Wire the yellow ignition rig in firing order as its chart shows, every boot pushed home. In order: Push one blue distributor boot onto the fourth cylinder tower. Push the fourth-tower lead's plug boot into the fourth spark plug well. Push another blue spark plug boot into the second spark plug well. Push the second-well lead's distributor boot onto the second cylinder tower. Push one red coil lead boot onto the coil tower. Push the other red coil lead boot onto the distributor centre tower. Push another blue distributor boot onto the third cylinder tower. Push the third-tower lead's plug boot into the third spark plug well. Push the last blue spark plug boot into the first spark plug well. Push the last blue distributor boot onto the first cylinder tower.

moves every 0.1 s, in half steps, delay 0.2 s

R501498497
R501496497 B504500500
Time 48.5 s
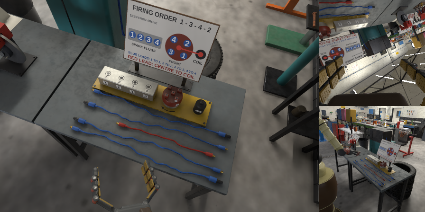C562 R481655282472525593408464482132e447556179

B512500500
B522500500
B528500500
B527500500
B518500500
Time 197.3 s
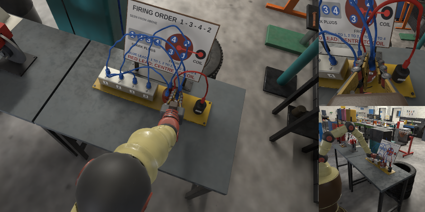C562 R531703371525544586597493476015e486586258

R505520511513508501500
R499514503507504501500
R498504501
hold
hold
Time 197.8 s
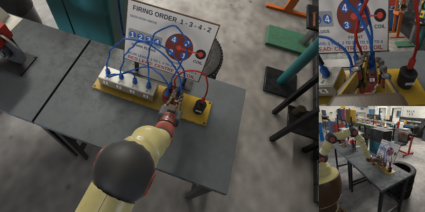C562 R533710377532530590594500467015e488598266

hold
R500500496502500499500
R500504496
R498510496503500501500
R498514496
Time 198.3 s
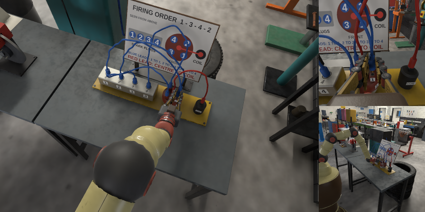C562 R533710377532529590594500467015e488599266

R498520496503500501500
R500520496
R498522494498500501500
R498524494
R498524494
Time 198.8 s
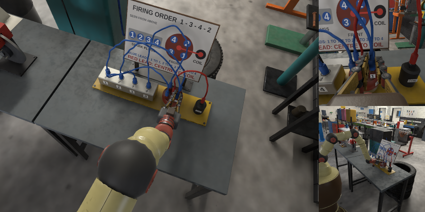C562 R532714376532527591594501467015e489603268

R500526494
hold
hold
R500504494
R500494496498500501500
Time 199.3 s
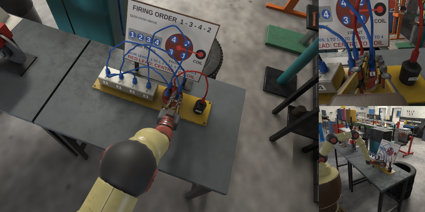C562 R532716376532527591594501467015e489605269

R500492496
hold
hold
hold
R500492496500500500512
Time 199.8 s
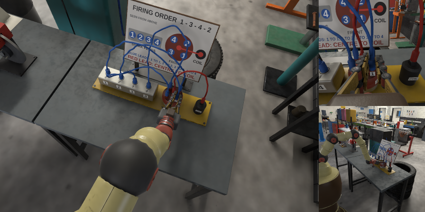C562 R533716376532528591594501467015e489604269

hold
hold
hold
hold
hold
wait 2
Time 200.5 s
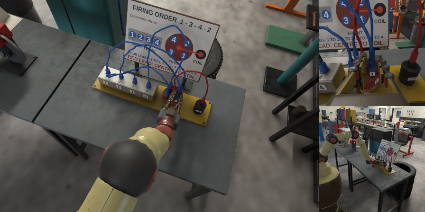C562 R532716376532528591594501467028e489603268

hold
R499496498
hold
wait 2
R497494488
R492488475500500500540
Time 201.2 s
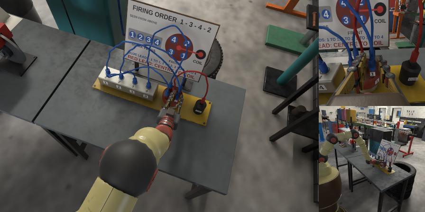C562 R532716376532528591594501467028e489603268

R486478456500500500540
R479468439500500500540
R472460423500500500540
R470452411503500501540
R466448403503500501540
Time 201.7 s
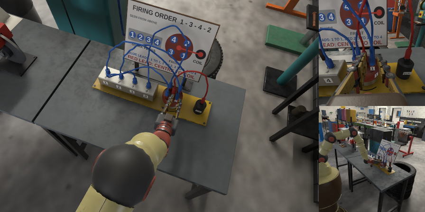C562 R529711366532528590594501467030e488598264

R466448403500500500540
R470452411500500500540
R473460425500500500540
R481470445500500500540
R487480464500500500540
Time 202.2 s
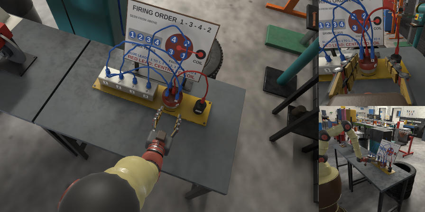C562 R521699342532528591594501466072e482582249

R494490481500500500540
R500496494500500500538
R501496497
hold
hold
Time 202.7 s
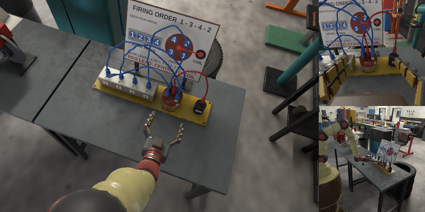C562 R518696336532528590594501467120e480577243

hold
hold
R499496498
hold
hold
R500496496
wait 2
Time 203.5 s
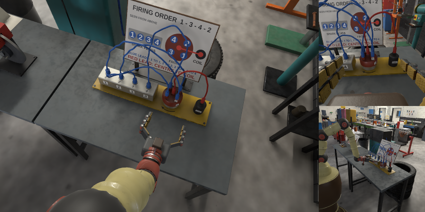C562 R518696336532528591594501466132e480577242

hold
hold
hold
hold
hold
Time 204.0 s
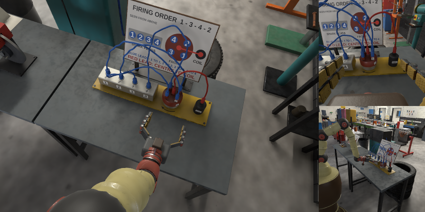C562 R518696336532528591594501466132e480577242

hold
hold
hold
hold
hold
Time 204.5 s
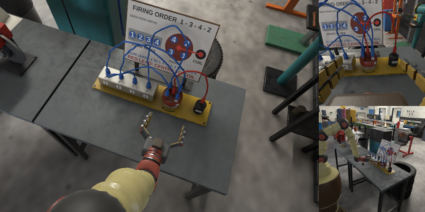C562 R518696336532528591594501466132e480577242

done
